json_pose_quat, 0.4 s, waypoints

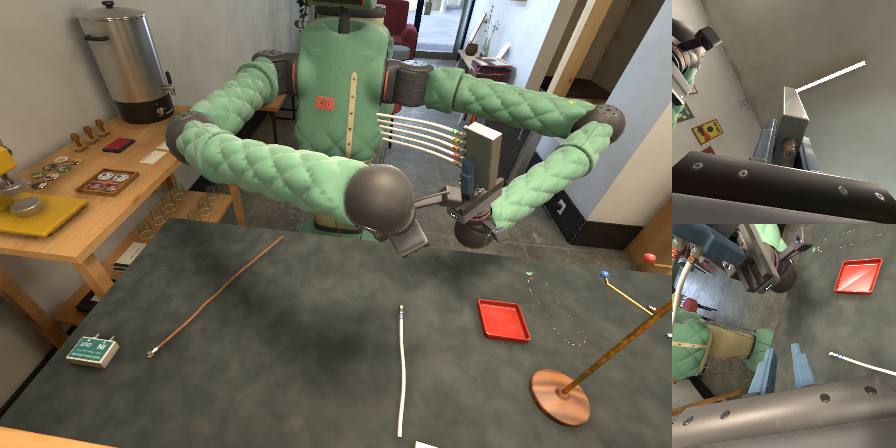R 777 220 1016, -59 34 -73, 77 50 -39, 22. L 683 324 1120, 18 -32 93, -59 72 36, 22. Camera 1231 133 1407, -75 -8 -65, -14 99 3
{"right": {"position": [0.777, 0.220, 1.016], "rotation": [0.365, -0.498, -0.787, 0.017], "gripper": 0.022}, "left": {"position": [0.683, 0.324, 1.120], "rotation": [0.928, 0.184, 0.034, 0.323], "gripper": 0.022}}

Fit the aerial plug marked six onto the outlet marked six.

{"right": {"position": [0.801, 0.227, 0.956], "rotation": [0.280, -0.316, -0.906, 0.008]}, "left": {"position": [0.683, 0.324, 1.121], "rotation": [0.928, 0.183, 0.035, 0.323], "gripper": 0.000}}
